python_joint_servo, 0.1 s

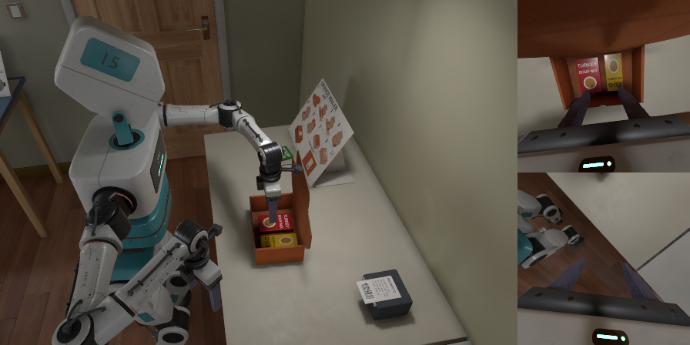R joints 101 90 -88 138 100 -99 4, 279 -341 178, 0 0 -100, 71 -71 0, 89. L joints 87 6 -82 76 85 -98 74, 486 -13 144, 1 2 -100, 8 -100 -2, 68. Torso joints 376. Base. Camera 424 -929 1156, 2 74 -67, 100 -4 -2
right.servo_j([1.769, 1.569, -1.528, 2.408, 1.753, -1.727, 0.068])
right.gripper.move(0.089)
left.servo_j([1.525, 0.105, -1.432, 1.323, 1.477, -1.705, 1.286])
left.gripper.move(0.068)
torso.move(0.376)
base.move(0.000, 0.000, 0.000)

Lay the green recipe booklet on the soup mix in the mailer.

right.servo_j([1.769, 1.568, -1.528, 2.408, 1.753, -1.728, 0.069])
left.servo_j([1.525, 0.256, -1.410, 1.481, 1.489, -1.748, 1.313])
